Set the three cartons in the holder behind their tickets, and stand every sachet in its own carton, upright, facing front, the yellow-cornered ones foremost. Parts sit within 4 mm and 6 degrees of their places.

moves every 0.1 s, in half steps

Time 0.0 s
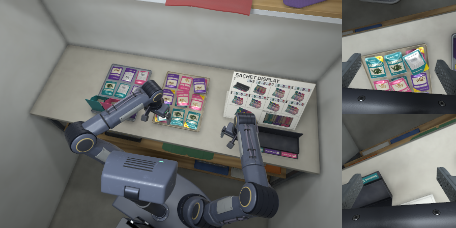C562 R561767356500600500414500551110e556688280 L471747380500600500414500551110e409687333

R500498498500500500470 L500498498
R489500506500492502500
R471506518502478502500
R449510534503460504500
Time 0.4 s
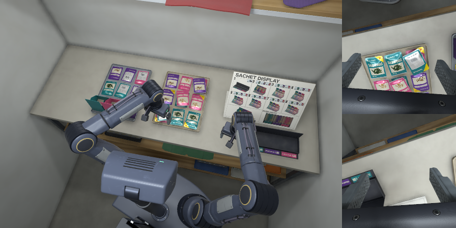C562 R557768359499600501409499541082e556688282 L471747380500600500414500551110e409687333

R430512548503444506500
R415516559505434505500 L498500498
R409518566505430503500
R405518569504428501500
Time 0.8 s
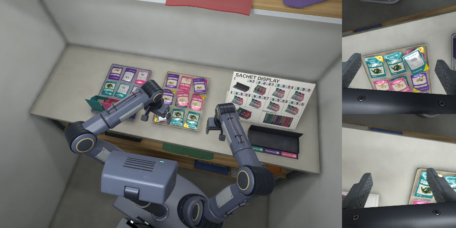C562 R539772372495600501400495493080e557691295 L471747381500600500414500551110e409687333

R403518569504428499500
R403518569504430497500
R410518564501436494500
R422516553501446494500
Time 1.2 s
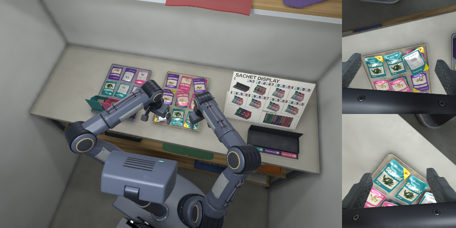C562 R519776387498600500416498445080e552697315 L471747381500600500414500551110e409687333

R442512539501460494500
R466506523501476496500
hold
hold
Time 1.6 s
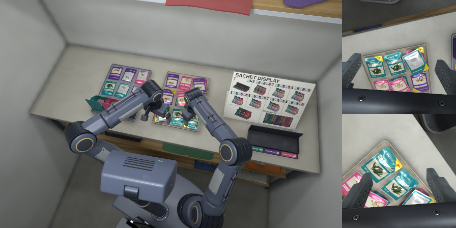C562 R513777391500600500425500433080e547701323 L471747381500600500414500551110e409687333

hold
hold
hold
R501498496
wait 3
B501501504
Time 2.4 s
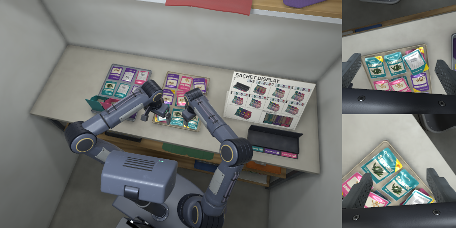C562 R513777391500600500425500434080e547701322 L471747381500600500414500551110e409687333

B502504513
B505509527
R498498500 B507514540
B509518552
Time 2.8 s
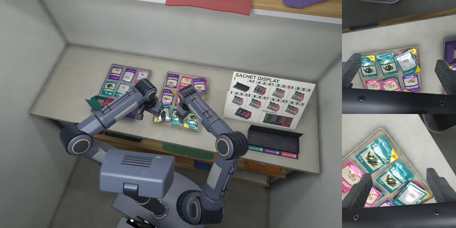C562 R504777397500600500430500428080e542701331 L462747383500600500410500544110e404687331

B510520561
B511522567
B512525573
B513525574
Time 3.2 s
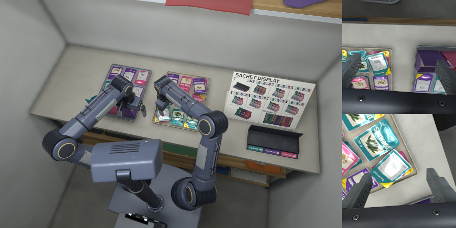C562 R475777409500600500446500416080e526701352 L437747388500600500403500526110e390687325

B513525575
B512525574
B511523568
B510520561
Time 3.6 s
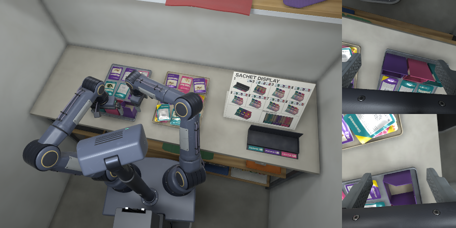C562 R441777416500600500465500406080e503701371 L408747387500600500400500504110e377687315

R503498497 B508517550
B507513538
B505508525
B502504512
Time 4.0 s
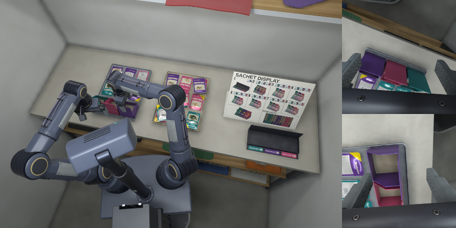C562 R422777416500600500477500403080e489700380 L393747384500600500400500492110e370687309

hold
hold
hold
hold
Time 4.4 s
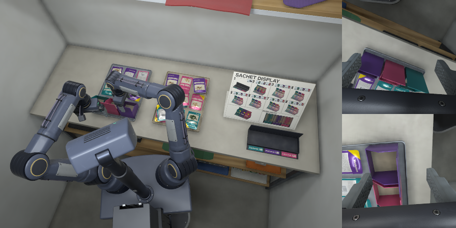C562 R422777416500600500477500403080e489701380 L393747383500600500400500492110e370687308

R488518503500500500460
R474536508500502500460
R471550511500502500460
R476550509500502500460
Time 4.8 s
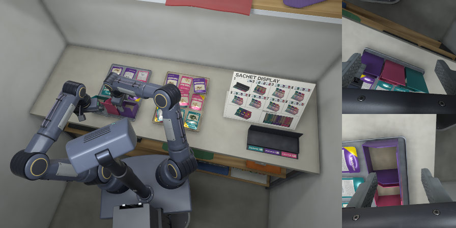C562 R417784418500600500476500403057e484704383 L393747383500600500400500492110e370687309

R489548504500500500469 L503498497
R498546499
R503538499
R502528496
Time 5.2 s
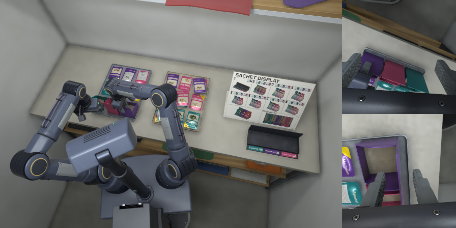C562 R415794419501600500476500403039e481708386 L393747383500600500400500492110e370687309

R501514498
hold
hold
R503498499502500501474
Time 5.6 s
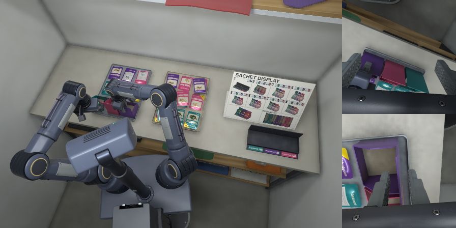C562 R415796419500600500476500403026e480708386 L393747383500600500400500492110e370687309

hold
hold
hold
hold
hold
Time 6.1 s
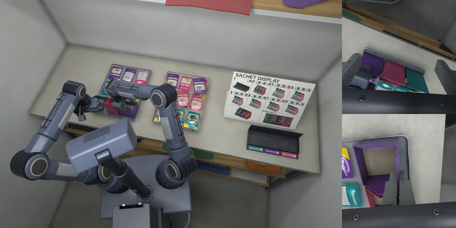C562 R415796419500600500476500403001e481708386 L393747383500600500400500492110e370687309

R502476496
R502452496
R501420498499500502500
R505400498498502499500
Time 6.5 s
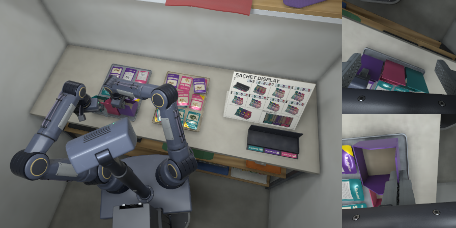C562 R415786419500600500476500403001e482705384 L393747383500600500400500492110e370687309

R522390495501510498500
R545392488503522495500
R582412480504540491500
R613440475506554487500
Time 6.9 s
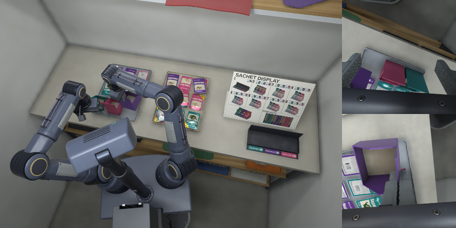C562 R424765417504600501461503408001e489697375 L393747383500600500400500492110e370687309

R632464472509564486500
R632478471509564489500
R636484468510566492500
R635490465510566492500
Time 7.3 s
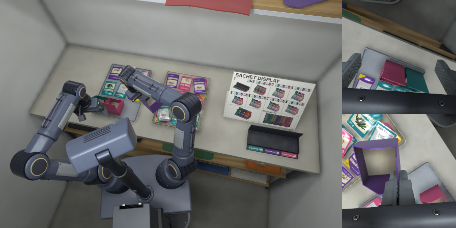C562 R453759411513599505424513437001e506688360 L393747383500600500400500492110e370687309

R632494466511566494500
R631496468512566497500
R632498466512566499500
R633500464512568499500
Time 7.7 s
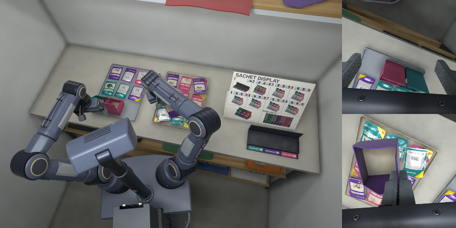C562 R481758404517598506403518482001e521686342 L393747383500600500400500492110e370687309

R629502465513566500500
R631504464513566501500
R629504465512564503500
R629504465511566505500
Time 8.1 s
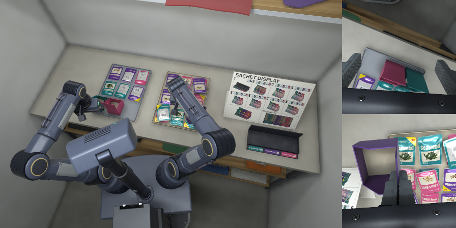C562 R509759397518598506406516531001e531688323 L393747383500600500400500492110e370687309

R629504465511566505500
R627504464511564505500
R628506462510566507500
R627506464509566509500
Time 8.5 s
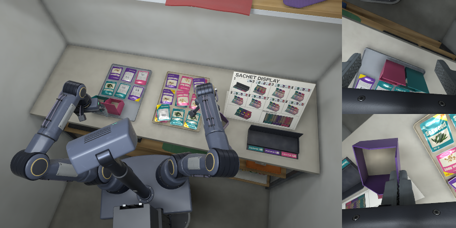C562 R536760389516599505432507573001e532690309 L393747383500600500400500492110e370687309

R627506464507566510500
R627506464504566511500
R629506465504566511500
R626506465502564510500
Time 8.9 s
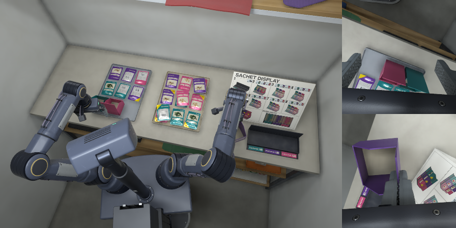C562 R563762381509600503474499597001e528689309 L393747383500600500400500492110e370687309

R619506467501560512500
R606506470499554511500
R587504474498544508500
R563502483497532505500
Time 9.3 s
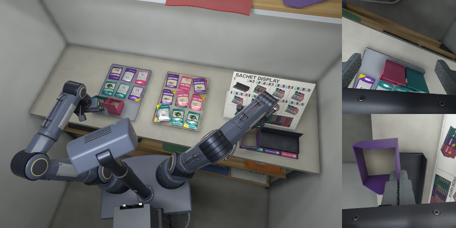C562 R586763375501600501514499599001e527686325 L393747383500600500400500492110e370687309

R533500491499518502500
R511500496
hold
hold
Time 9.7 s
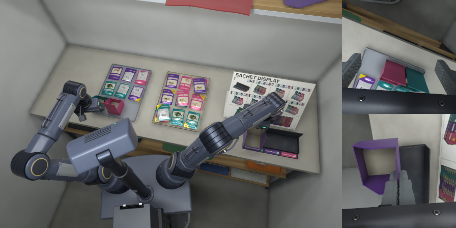C562 R591763374500600500522500598001e528687330 L393747383500600500400500492110e370687309

hold
hold
R496498498
R494498499
hold
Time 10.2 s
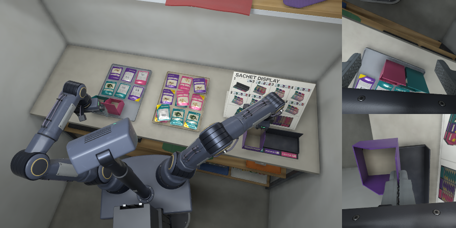C562 R590763374500600500522500598001e528687330 L393747383500600500400500492110e370687309

hold
hold
R530506501
R565514501
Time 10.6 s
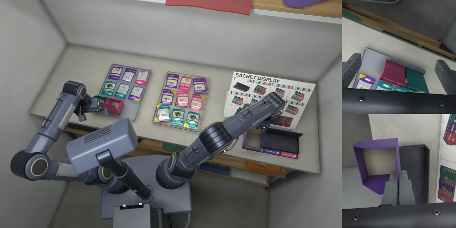C562 R592764374500600500522500598001e528687333 L393747383500600500400500492110e370687309

R587522503
R596522502
R600522502
R599524504
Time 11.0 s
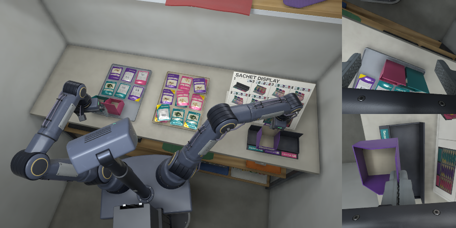C562 R613768375500600500522500598001e539696354 L393747383500600500400500492110e370687309

R589530508
R577538515
R550548534
R523556550
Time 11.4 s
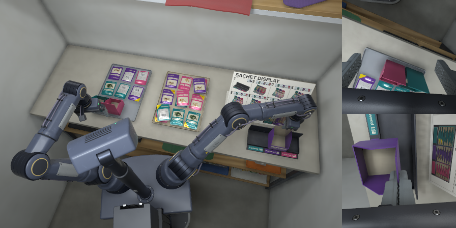C562 R629777379499600500522500598001e553712363 L394747383500600500400500492110e370687309

R509556544
R504554526
R501540512
R499524506
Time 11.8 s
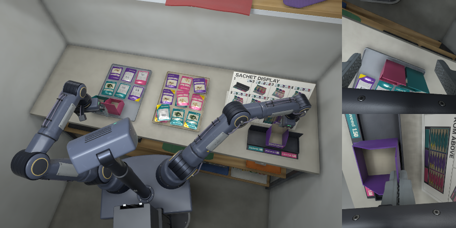C562 R631789386500600500522500598001e556718368 L393747383500600500400500492110e370687309

hold
R498502499
hold
hold
